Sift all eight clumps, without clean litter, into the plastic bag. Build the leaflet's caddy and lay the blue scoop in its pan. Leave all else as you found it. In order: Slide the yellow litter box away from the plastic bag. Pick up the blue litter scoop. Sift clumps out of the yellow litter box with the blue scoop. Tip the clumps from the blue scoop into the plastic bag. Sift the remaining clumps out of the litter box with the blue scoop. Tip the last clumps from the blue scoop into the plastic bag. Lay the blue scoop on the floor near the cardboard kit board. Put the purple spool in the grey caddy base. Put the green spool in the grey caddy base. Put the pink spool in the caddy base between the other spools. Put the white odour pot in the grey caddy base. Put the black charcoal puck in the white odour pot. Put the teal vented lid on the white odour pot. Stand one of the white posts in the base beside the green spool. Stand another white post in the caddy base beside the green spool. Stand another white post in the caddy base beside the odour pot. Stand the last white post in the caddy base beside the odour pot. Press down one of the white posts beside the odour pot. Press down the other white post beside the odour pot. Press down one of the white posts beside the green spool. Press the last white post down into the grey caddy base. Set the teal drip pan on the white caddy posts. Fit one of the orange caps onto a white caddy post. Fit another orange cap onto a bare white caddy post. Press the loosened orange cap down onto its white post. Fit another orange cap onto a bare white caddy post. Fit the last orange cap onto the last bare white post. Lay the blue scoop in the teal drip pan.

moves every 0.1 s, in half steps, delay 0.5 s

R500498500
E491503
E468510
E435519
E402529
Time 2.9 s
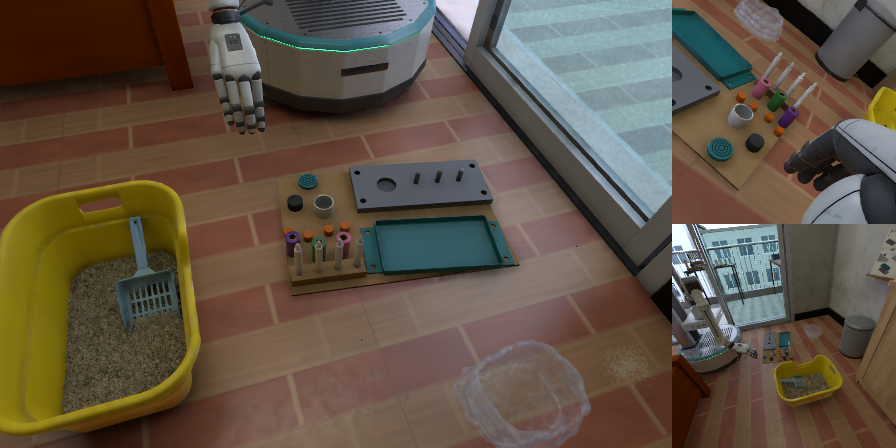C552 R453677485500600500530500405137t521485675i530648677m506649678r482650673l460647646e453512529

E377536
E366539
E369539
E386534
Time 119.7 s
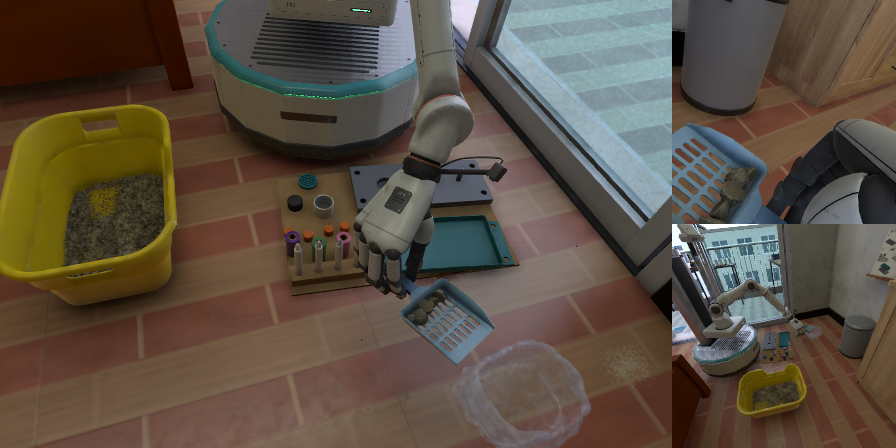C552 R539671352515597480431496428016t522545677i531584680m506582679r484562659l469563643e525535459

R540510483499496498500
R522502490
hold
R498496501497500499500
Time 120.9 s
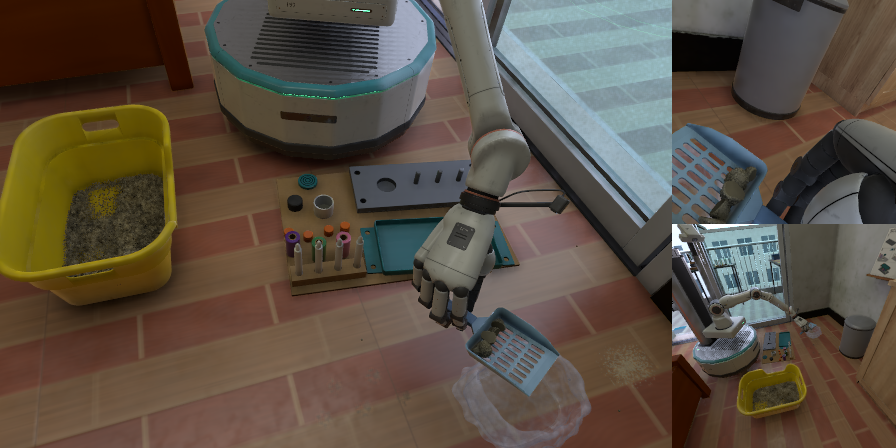C552 R564679342516597480436495423016t522545677i531584680m506582679r484562659l469563643e535556457

hold
hold
hold
hold
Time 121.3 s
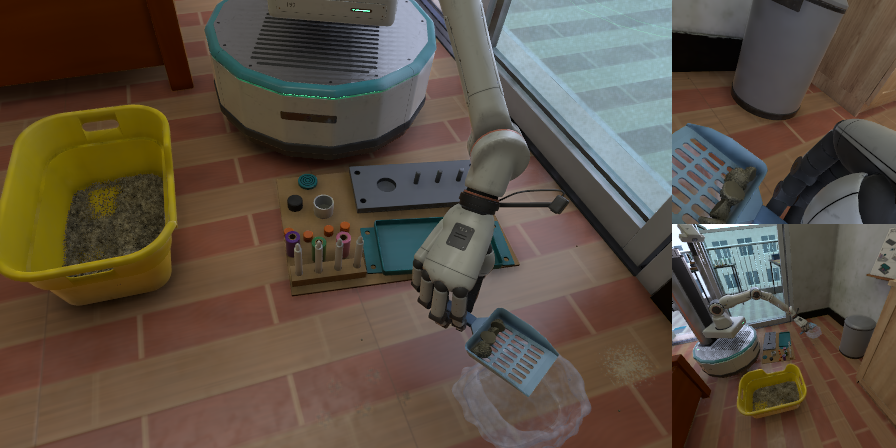C552 R564679342516597480436495423016t522545677i531584680m506582679r484562659l469563643e535556457

hold
hold
hold
hold
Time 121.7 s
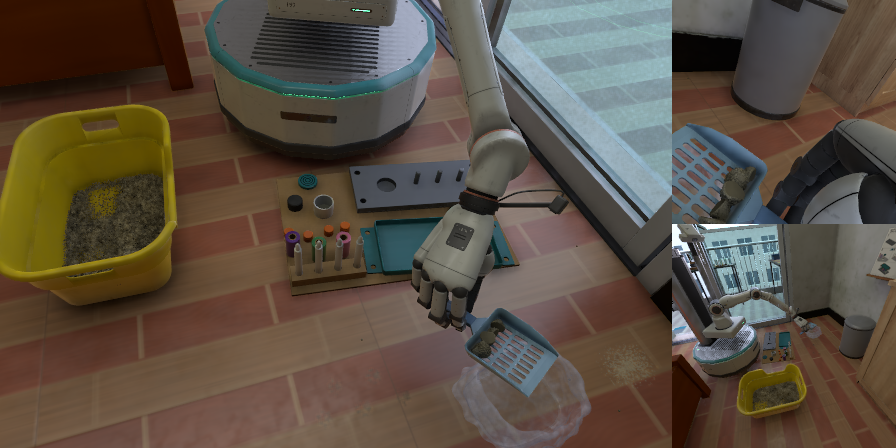C552 R564679342516597480436495423016t522545677i531584680m506582679r484562659l469563643e535556457

hold
hold
hold
hold
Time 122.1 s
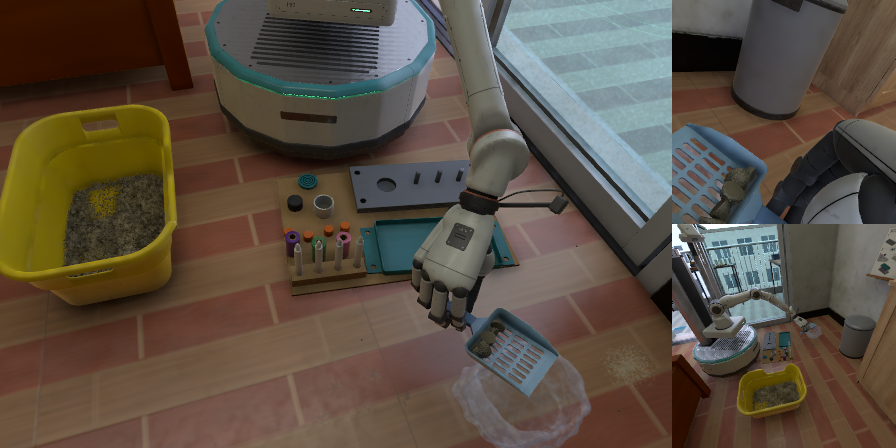C552 R564679342516597480436495423016t522545677i531584680m506582679r484562659l469563643e535556457

hold
hold
hold
hold
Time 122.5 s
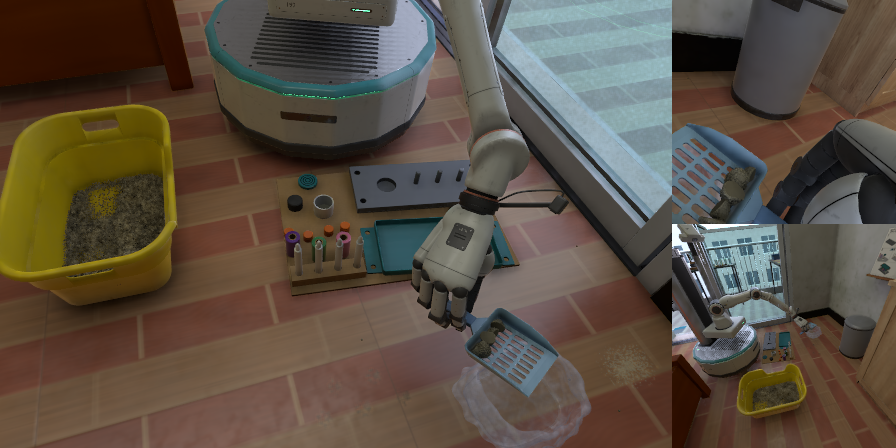C552 R564679342516597480436495423016t522545677i531584680m506582679r484562659l469563643e535556457

hold
hold
hold
hold
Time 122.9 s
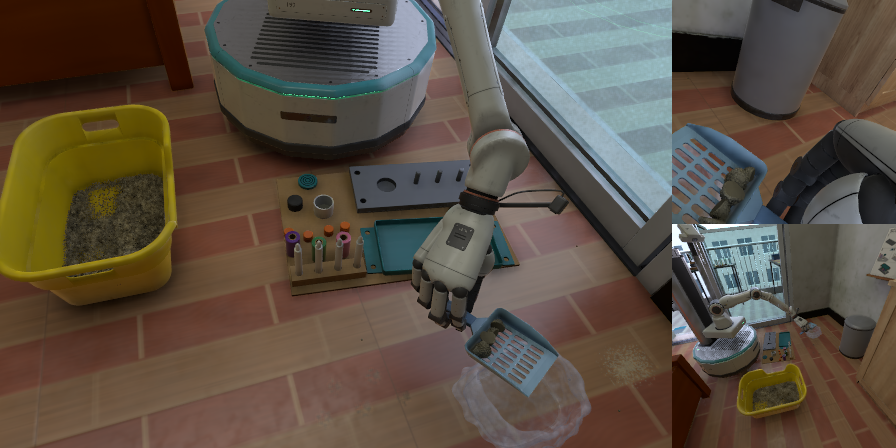C552 R564679342516597480436495423016t522545677i531584680m506582679r484562659l469563643e535556457

hold
hold
hold
hold
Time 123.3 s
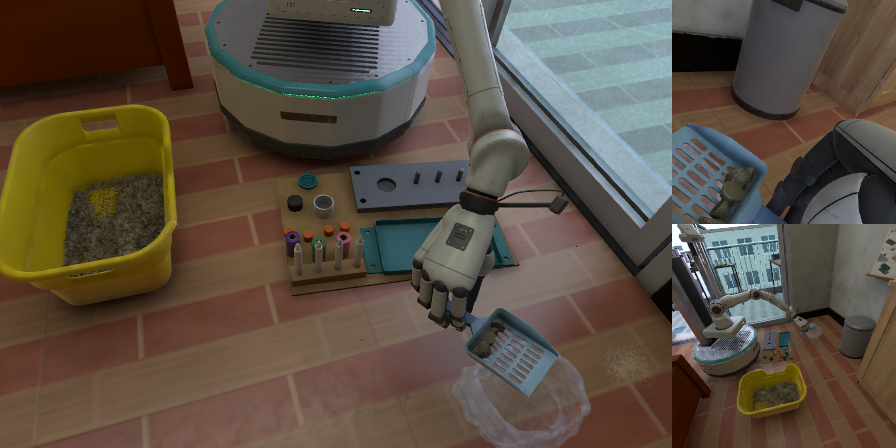C552 R564679342516597480436495423016t522545677i531584680m506582679r484562659l469563643e535556457

hold
hold
hold
hold
hold
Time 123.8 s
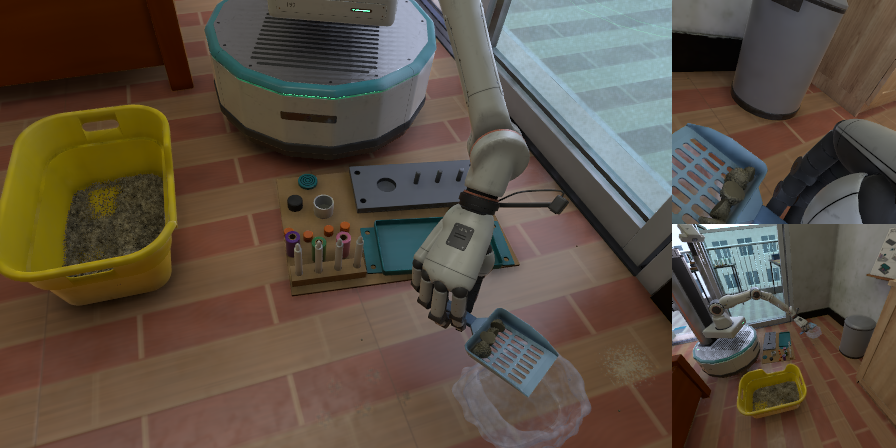C552 R564679342516597480436495423016t522545677i531584680m506582679r484562659l469563643e535556457

hold
hold
hold
hold
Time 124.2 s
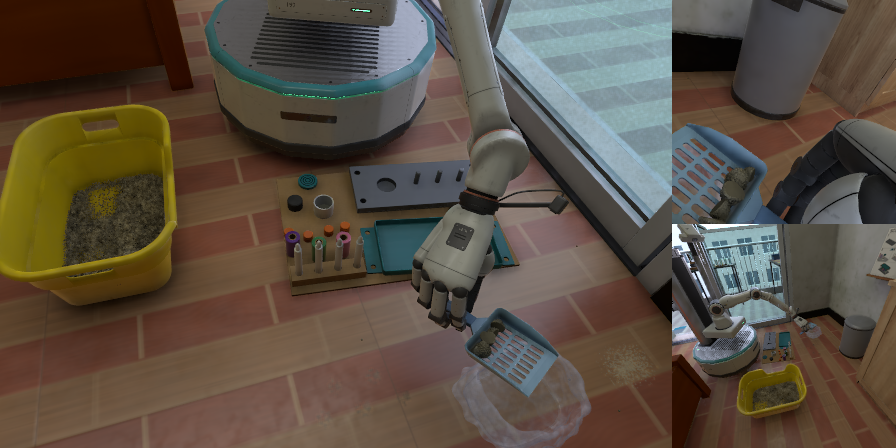C552 R564679342516597480436495423016t522545677i531584680m506582679r484562659l469563643e535556457

hold
hold
hold
hold
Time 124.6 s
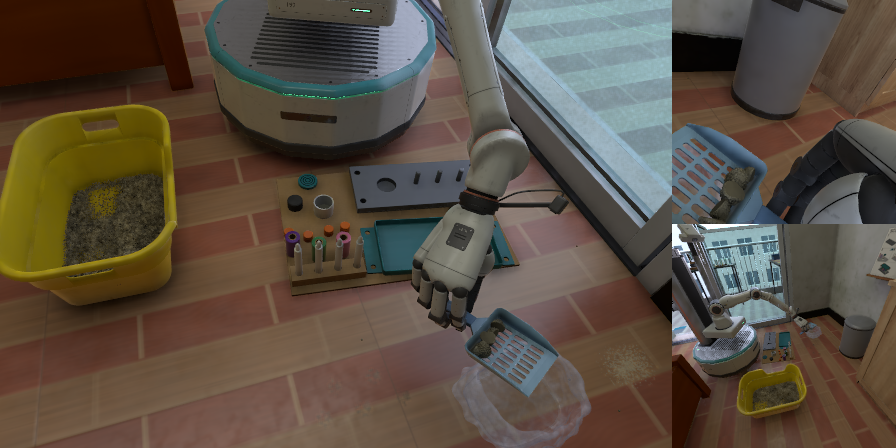C552 R564679342516597480436495423016t522545677i531584680m506582679r484562659l469563643e535556457

hold
hold
hold
hold
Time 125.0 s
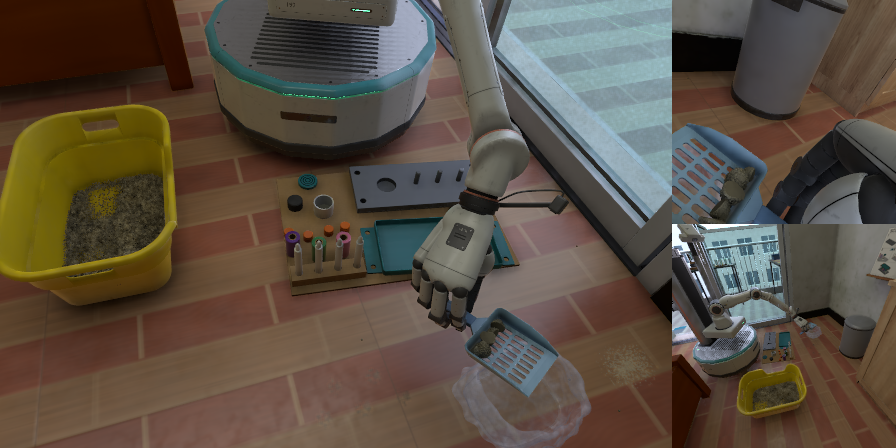C552 R564679342516597480436495423016t522545677i531584680m506582679r484562659l469563643e535556457

hold
hold
hold
hold
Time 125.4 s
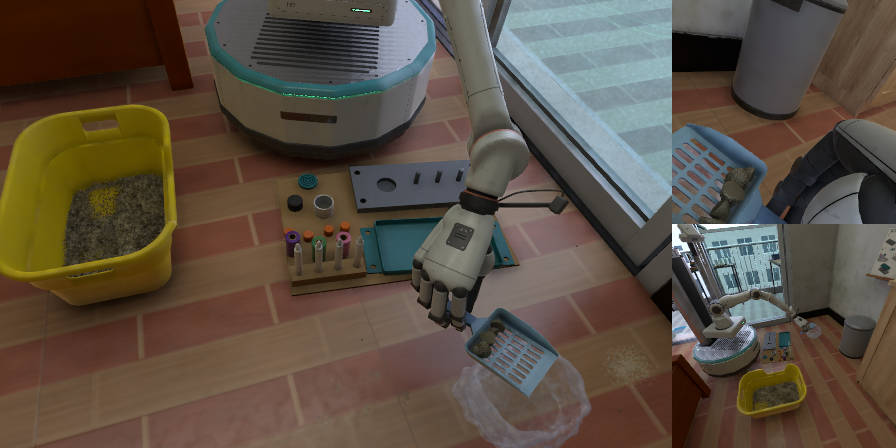C552 R564679342516597480436495423016t522545677i531584680m506582679r484562659l469563643e535556457

hold
hold
hold
hold
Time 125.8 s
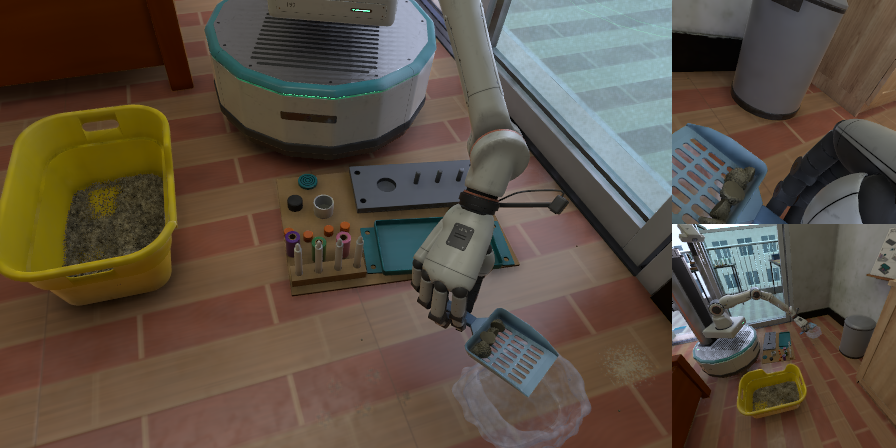C552 R564679342516597480436495423016t522545677i531584680m506582679r484562659l469563643e535556457

hold
hold
hold
hold
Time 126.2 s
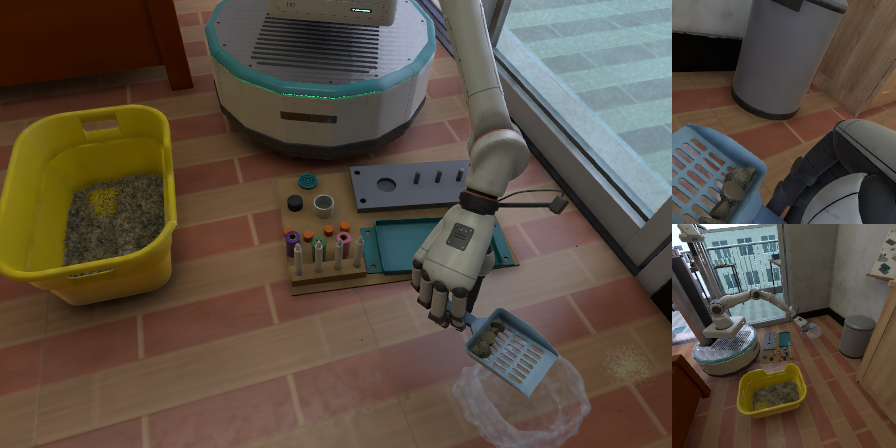C552 R564679342516597480436495423016t522545677i531584680m506582679r484562659l469563643e535556457

hold
hold
hold
hold
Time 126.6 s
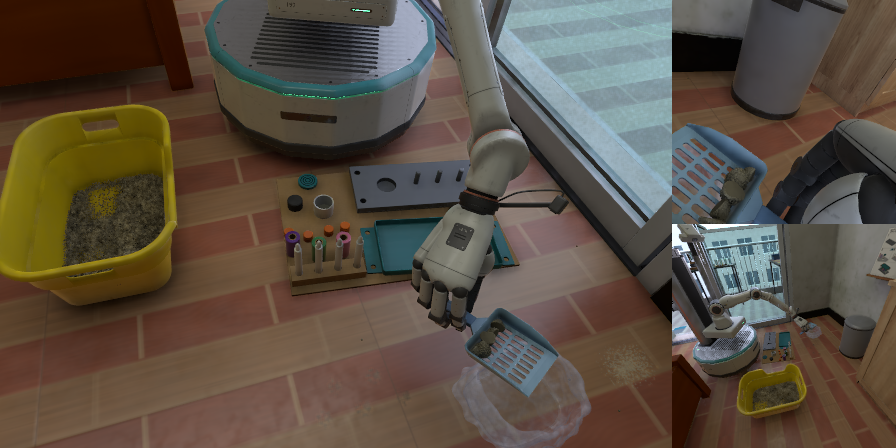C552 R564679342516597480436495423016t522545677i531584680m506582679r484562659l469563643e535556457

hold
hold
hold
hold
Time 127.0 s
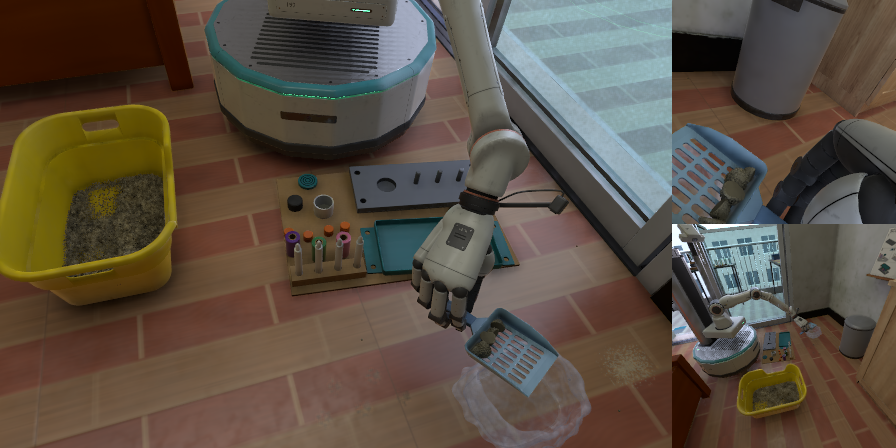C552 R564679342516597480436495423016t522545677i531584680m506582679r484562659l469563643e535556457

hold
hold
hold
hold
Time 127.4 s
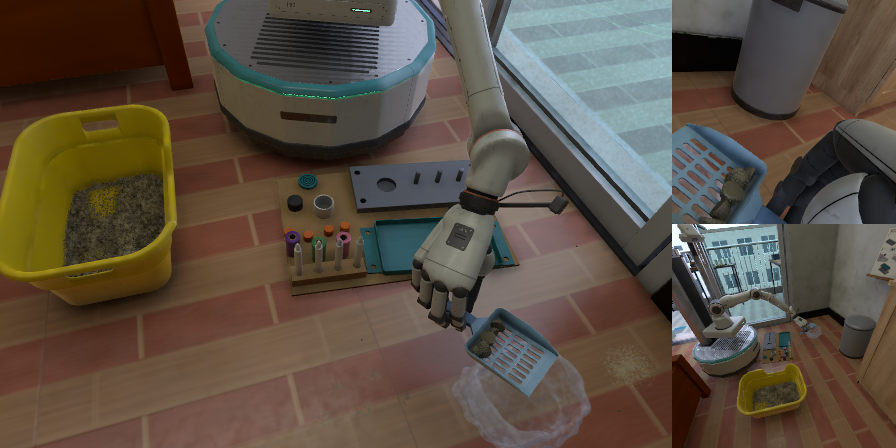C552 R564679342516597480436495423016t522545677i531584680m506582679r484562659l469563643e535556457

hold
hold
hold
hold
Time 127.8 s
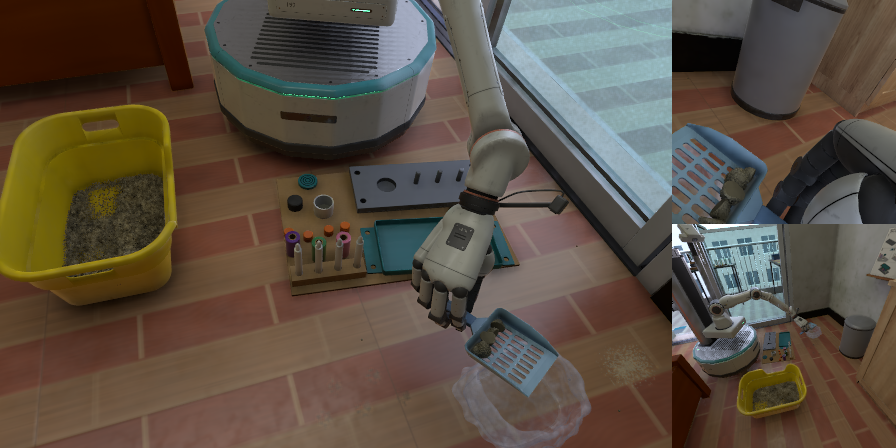C552 R564679342516597480436495423016t522545677i531584680m506582679r484562659l469563643e535556457

hold
hold
hold
hold
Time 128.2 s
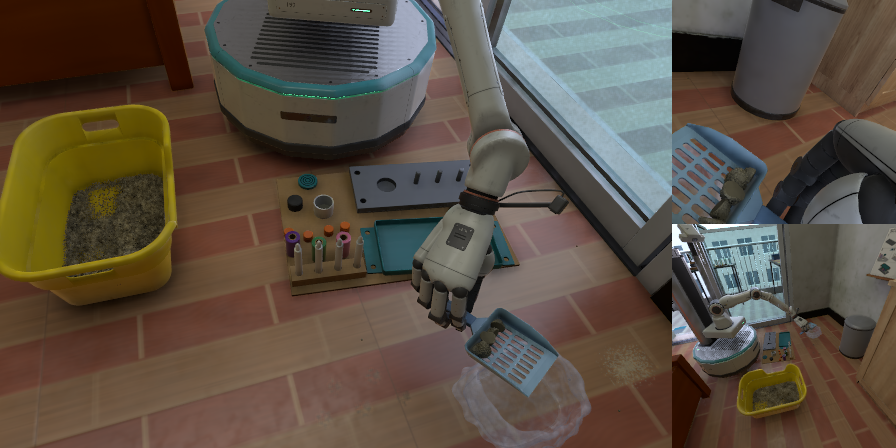C552 R564679342516597480436495423016t522545677i531584680m506582679r484562659l469563643e535556457

hold
hold
hold
hold
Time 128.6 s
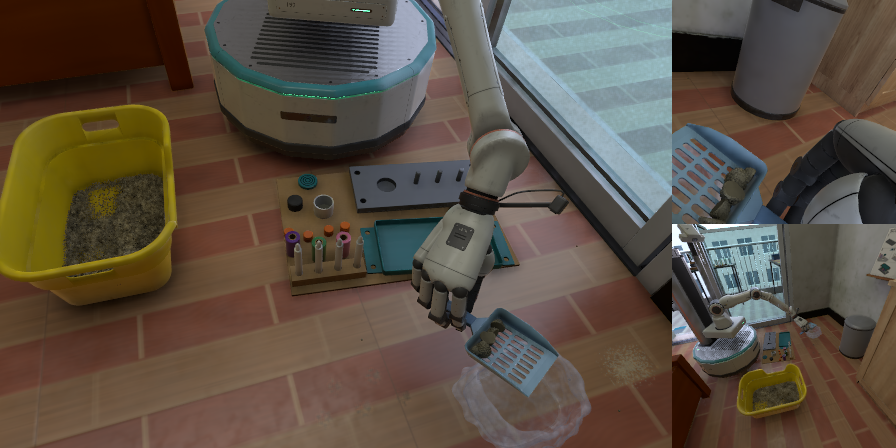C552 R564679342516597480436495423016t522545677i531584680m506582679r484562659l469563643e535556457

hold
hold
hold
hold
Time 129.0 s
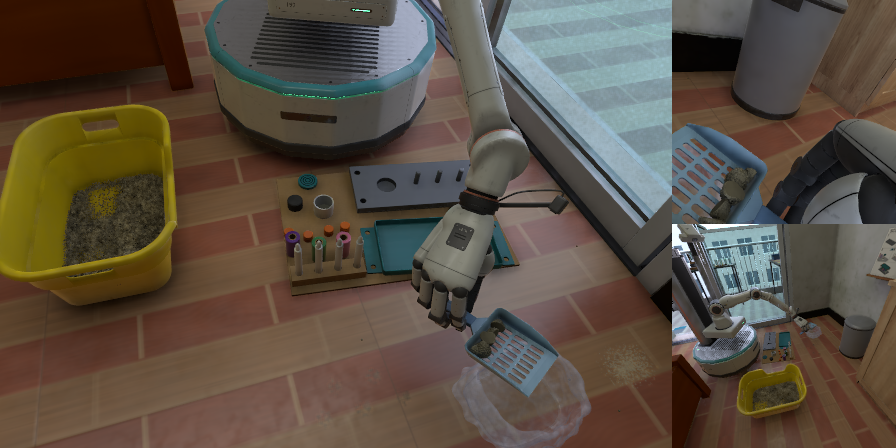C552 R564679342516597480436495423016t522545677i531584680m506582679r484562659l469563643e535556457

hold
hold
R497498493502496506500
R494498483504490511500
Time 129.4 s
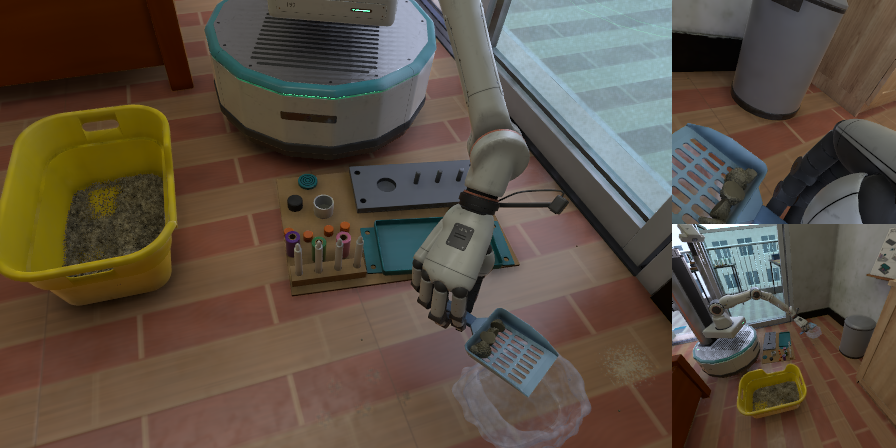C552 R564679342516597480436495423016t522545677i531584680m506582679r484562659l469563643e535556457

R493500475504486518500
R493502469502482523500
R496502465501478525500
R495498463501478525500
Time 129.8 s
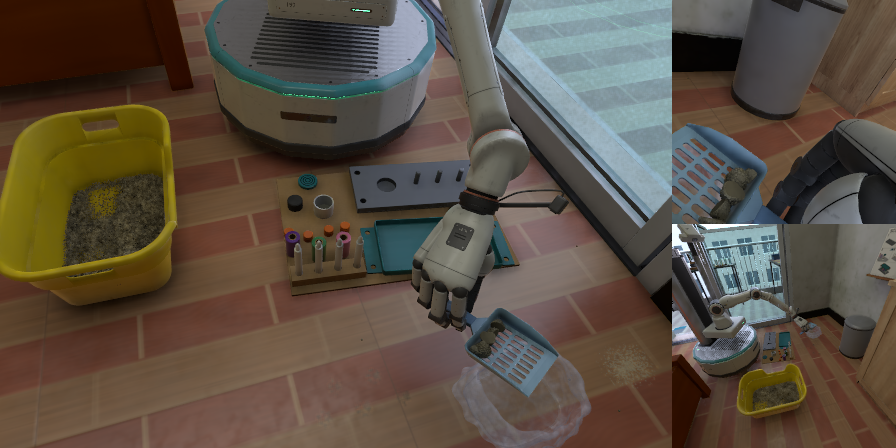C552 R564679342516597480436495423016t522545677i531584680m506582679r484562659l469563643e535556457

R492492467498476524500
R490484467495474521500
R492480467493474520500
R494480468493474520500
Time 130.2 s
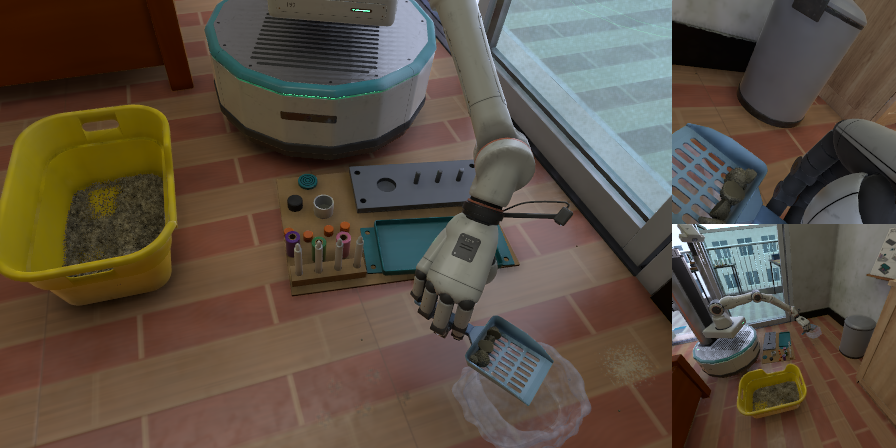C552 R561679337505599484445490417016t522545677i531584680m506582679r484562659l469563643e535564456

R497484469491472521500
R499482468491472521500
R501482470491474521500
R502482471490474519500
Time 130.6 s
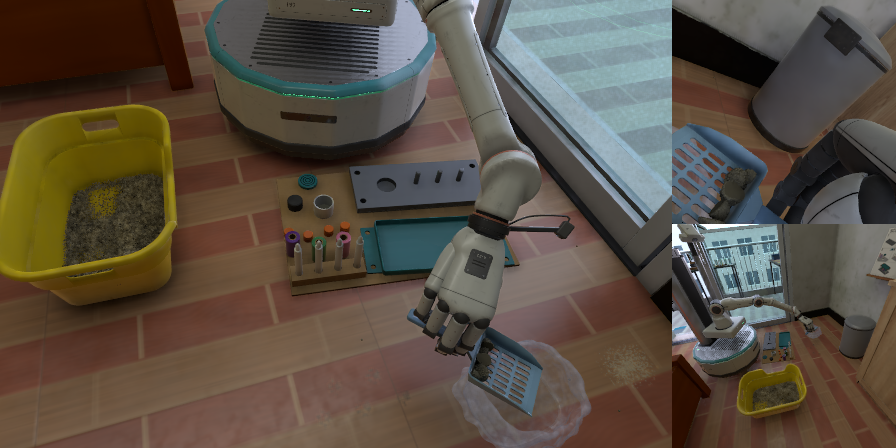C552 R558678329488598483466480408016t522545677i531584680m506582679r484562659l469563643e534575456

R505484473489472517500
R507482472489472517500
R510482475490472519500
R512482476490472519500
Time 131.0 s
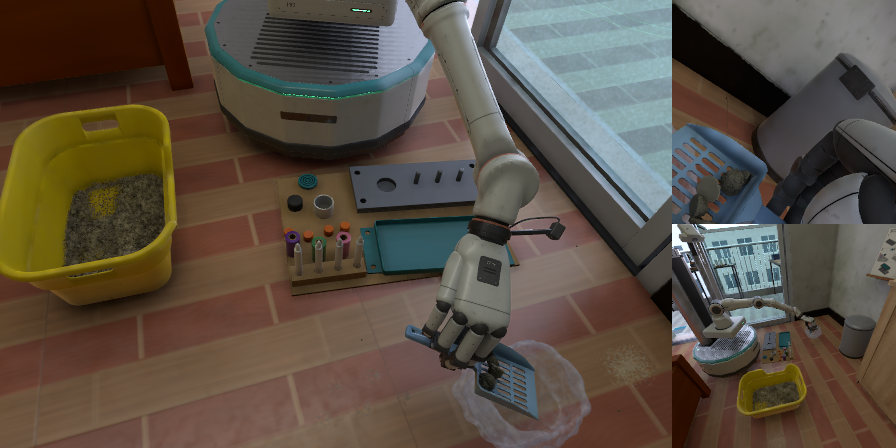C552 R557674322476594475490472405016t522545677i531584680m506582679r484562659l469563643e533578456

R514484480489472517500
R515486482489470517500
R518488485492470518500
R519488489493472520500
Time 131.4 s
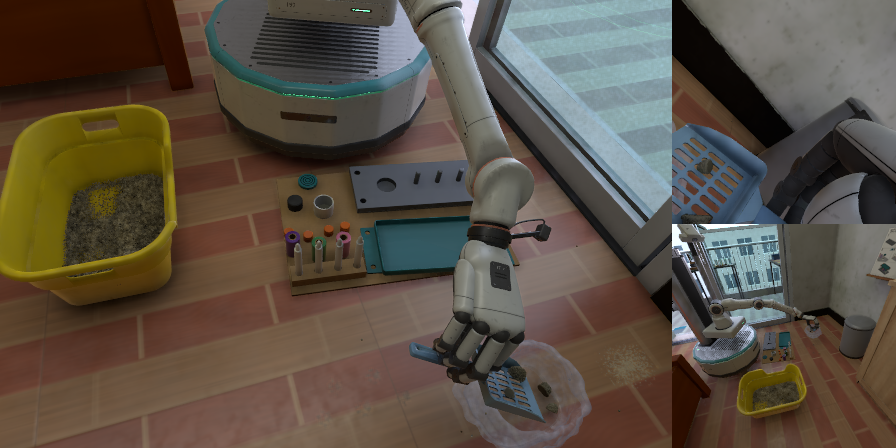C552 R558671316469588465511466406016t522545677i531584680m506582679r484562659l469563643e532579455

R522488492493472520500
R523490493494472517500
R525492493494472517500
R526492495494472517500
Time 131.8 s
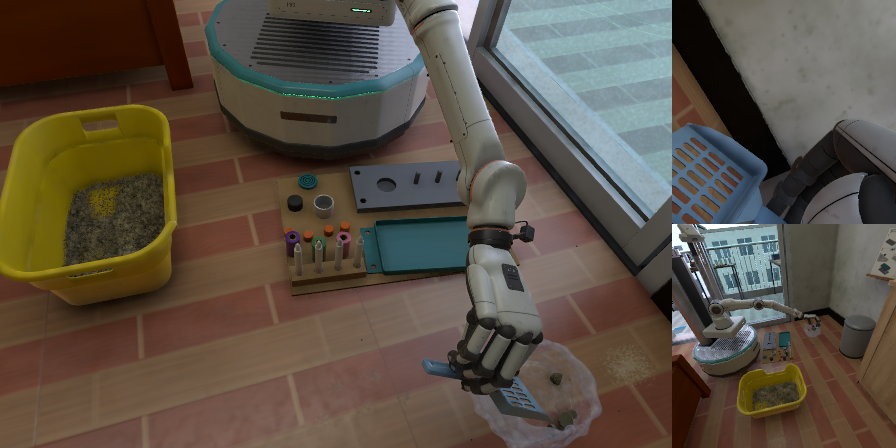C552 R560667311465580452536464414016t522545677i531584680m506582679r484562659l469563643e531579455

R527492498494474517500
R525492499493476515500
R525494499494478513500
R524494502494478513500
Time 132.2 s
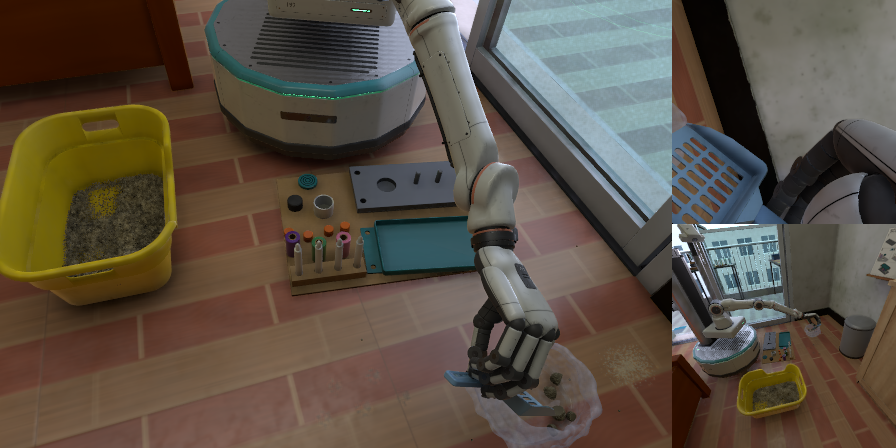C552 R565665308464572440558467426016t522545677i531584680m506582679r484562659l469563643e530579455

R525494504494478513500
R525494504494480513500
R526496505494480513500
R528494507492480514500
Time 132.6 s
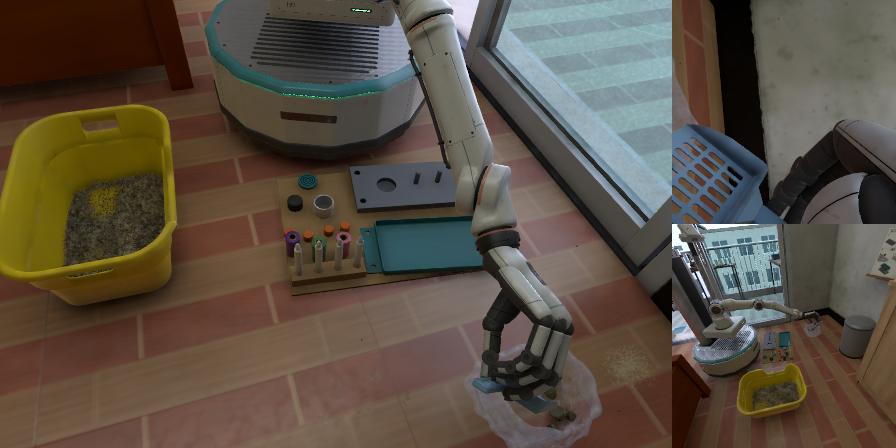C552 R571663307467563430577474442016t522545677i531584680m506582679r484562659l469563643e530580455

R526496507492480514500
R525496510493482511500
R519496510495484508500r501497497
R514496508496488508500r501495495
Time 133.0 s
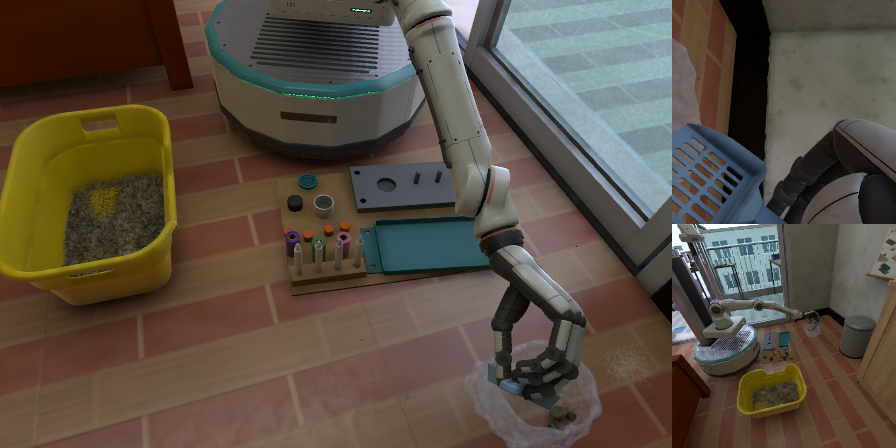C552 R576663307471557423586480453016t522545677i531584680m506582679r484562659l469563643e530581455

R506496504r501493493
R503498501500498500500r501496496
R500496500r500501501
Rr500503504
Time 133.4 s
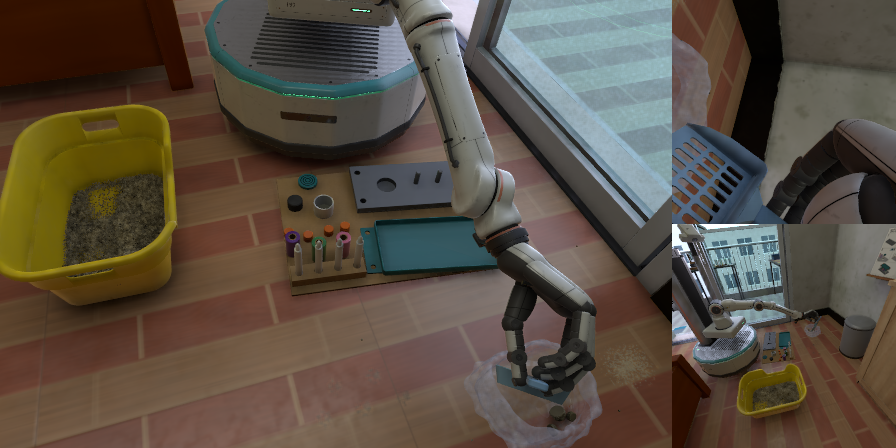C552 R583662308478549416594489469016t522545677i531584680m506582679r484562659l469563643e530581455

hold
hold
hold
hold
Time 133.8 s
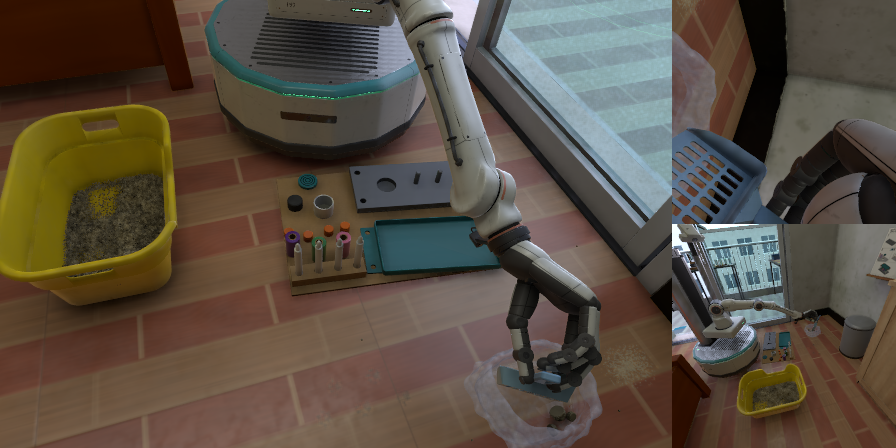C552 R584662308480548414596491473016t522545677i531584680m506581678r486555653l468563643e530581455

hold
hold
hold
hold
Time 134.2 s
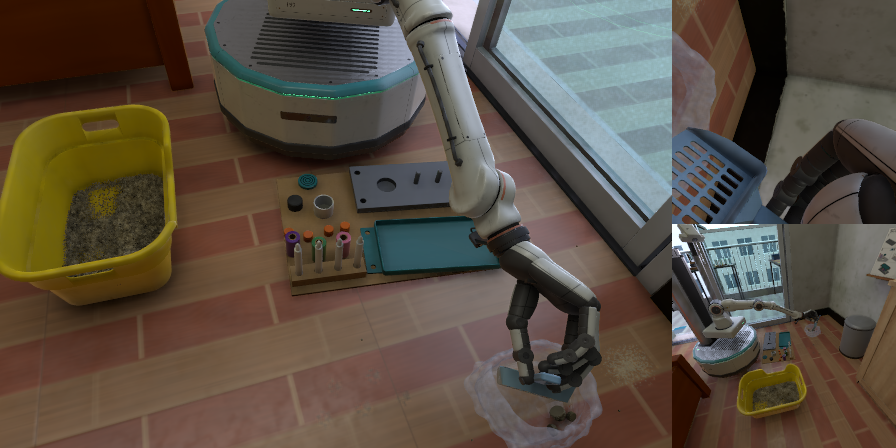C552 R584662308480548414596491473016t522545677i531584680m506581678r485558656l468563643e530581455

hold
hold
hold
hold
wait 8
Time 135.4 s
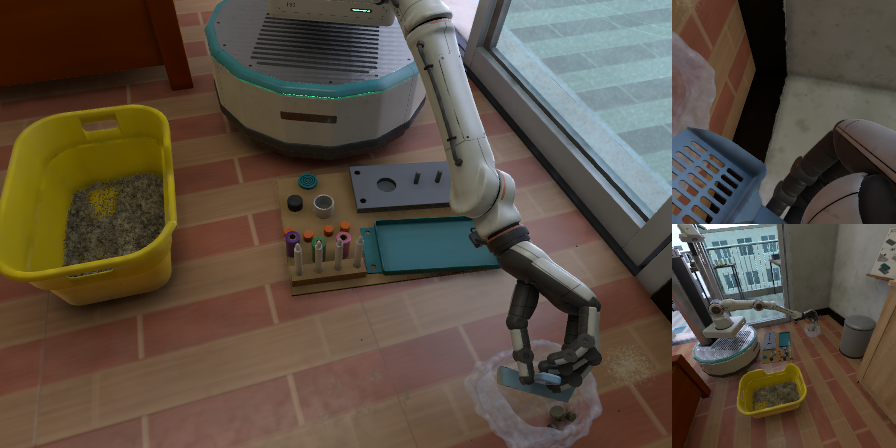C552 R584662308480548414596491473016t522545677i531584680m506581678r485558656l469563643e530581455

hold
hold
hold
hold
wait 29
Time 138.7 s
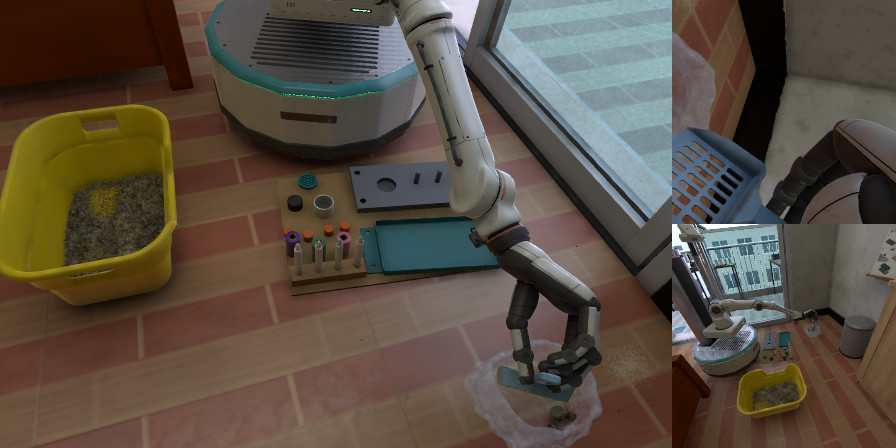C552 R584662308480548414596491473016t522545677i531584680m506581678r485558656l469563643e530581455

hold
hold
hold
hold
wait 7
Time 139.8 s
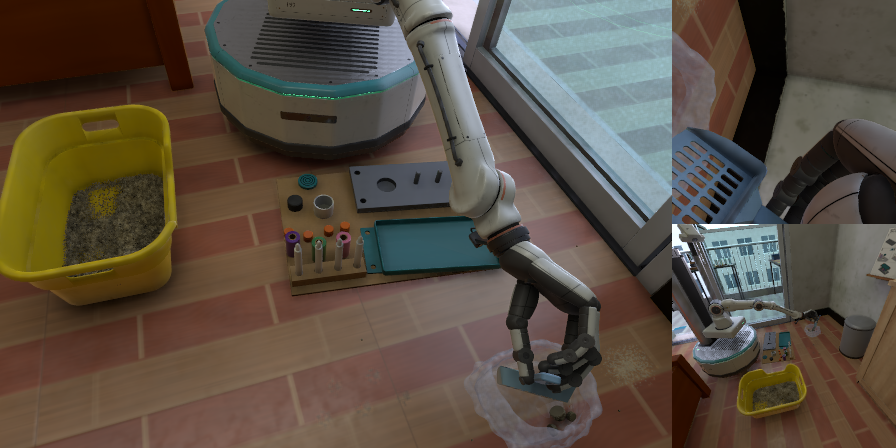C552 R584662308480548414596491473016t522545677i531584680m506581678r485558656l469563643e530581455

hold
hold
hold
hold
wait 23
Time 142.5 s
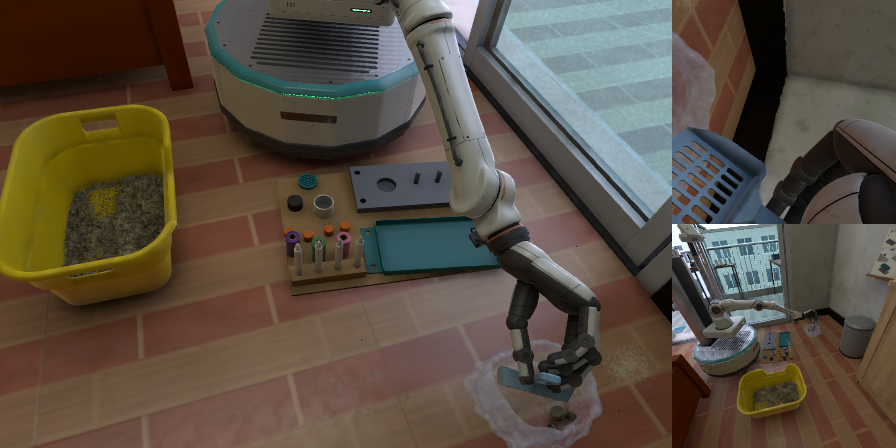C552 R584662308480548414596491473016t522545677i531584680m506581678r485558656l469563643e530581455

hold
hold
hold
hold
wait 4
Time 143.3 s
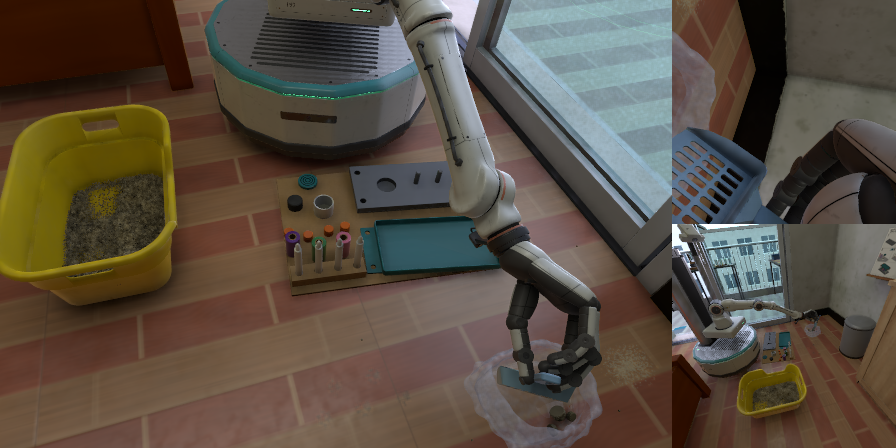C552 R584662308480548414596491473016t522545677i531584680m506581678r485558656l469563643e530581455

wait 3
R496476508
R493454515
R485428523
R474424529504504499500
R448430532506512498500
